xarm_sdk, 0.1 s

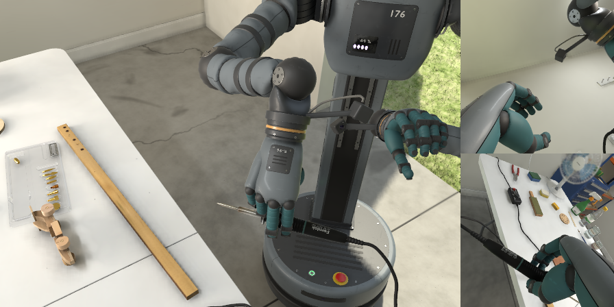R 578 -132 198, -2 1 -100, 100 -5 -2, 16, tips 15 31 124, 23 62 125, 6 62 125, -10 43 55, -22 42 51. L 451 57 251, 98 19 -9, -10 0 -100, 39, tips 15 -20 124, 21 -74 126, 4 -74 125, -12 -74 121, -28 -76 109. Camera 1064 -104 771, -73 -17 -67, -22 98 0
right.set_servo_cartesian([578.5, -132.4, 197.7, -178.8, -0.5, 86.9])
right.set_gripper_position(142)
right.move_thumb(15.3, 31.0, 124.2)
right.move_index(23.4, 62.0, 125.1)
right.move_middle(5.8, 62.0, 125.1)
right.move_ring(-10.0, 43.1, 55.5)
right.move_little(-21.8, 41.8, 50.7)
left.set_servo_cartesian([450.6, 57.0, 250.8, -95.4, 1.3, -79.1])
left.set_gripper_position(344)
left.move_thumb(14.8, -19.7, 124.4)
left.move_index(21.2, -73.5, 125.9)
left.move_middle(3.8, -73.8, 125.0)
left.move_ring(-12.1, -73.8, 121.2)
left.move_little(-27.9, -76.2, 109.5)

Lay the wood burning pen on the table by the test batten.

right.set_servo_cartesian([588.8, -170.7, 182.2, -180.3, -0.4, 85.4])
right.set_gripper_position(7)
right.move_thumb(15.9, 44.1, 120.2)
right.move_index(22.5, 54.9, 122.4)
right.move_middle(6.1, 55.2, 122.1)
right.move_ring(-10.1, 43.0, 55.5)
right.move_little(-21.5, 41.8, 50.8)
left.set_servo_cartesian([438.4, 79.4, 253.5, -95.3, 1.3, -78.9])
left.move_thumb(15.2, -19.5, 124.4)
left.move_middle(3.8, -73.8, 124.9)
left.move_ring(-12.0, -73.0, 121.5)
left.move_little(-27.9, -76.4, 109.5)
